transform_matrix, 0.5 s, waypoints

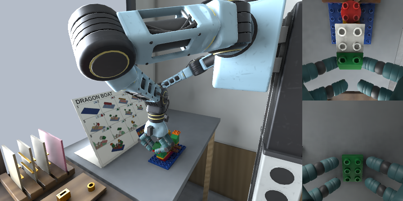R 560 -324 1, 0 0 -100, 29 -96 0, 36, tips 19 -26 111, 19 26 111, -19 26 111, -19 -26 111. L 277 200 76, 0 -1 -100, -100 1 0, 26, tips 19 17 109, 19 -24 109, -19 -14 105, -19 15 105. Base. Camera 11 646 421, 52 -81 -26, -84 -54 0
right matrix: 0.957 0.289 -0.001 0.560 0.289 -0.957 0.000 -0.324 -0.001 0.000 -1.000 0.001; gripper: 0.036; thumb: 0.019 -0.026 0.111; index: 0.019 0.026 0.111; middle: -0.019 0.026 0.111; ring: -0.019 -0.026 0.111
left matrix: -0.011 -1.000 0.003 0.277 -1.000 0.011 -0.005 0.200 0.005 -0.003 -1.000 0.076; gripper: 0.026; thumb: 0.019 0.017 0.109; index: 0.019 -0.024 0.109; middle: -0.019 -0.014 0.105; ring: -0.019 0.015 0.105
base: 0.000 0.000 0.000

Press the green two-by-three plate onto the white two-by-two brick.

right matrix: 0.957 0.289 -0.001 0.561 0.289 -0.957 0.000 -0.324 -0.001 0.000 -1.000 0.001; thumb: 0.019 -0.027 0.110; index: 0.019 0.027 0.111; middle: -0.019 0.027 0.111; ring: -0.019 -0.027 0.111
left matrix: -0.012 -1.000 0.002 0.276 -1.000 0.012 -0.002 0.196 0.002 -0.002 -1.000 0.066; gripper: 0.010; thumb: 0.019 0.011 0.106; index: 0.019 -0.013 0.104; middle: -0.019 -0.015 0.105
